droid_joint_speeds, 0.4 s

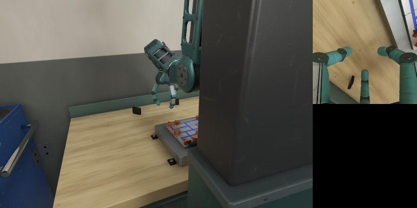R joints -9 0 108 -36 -88 -121, 414 -14 89, 0 0 -100, -56 83 0, 63, tips 0 -40 152, 34 20 152, -35 20 152. Torso joints 842. Base. Camera -287 224 366, 90 -24 -36, -27 -96 -5

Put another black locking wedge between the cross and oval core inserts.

[0.00, 0.03, -0.04, 0.00, 0.01, 0.00, 0.57, 0.000, 0.000, 0.000, 0.000, 0.000, 0.000, 0.000, 0.000, 0.000, 0.000, 0.025, 0.000, -0.001]
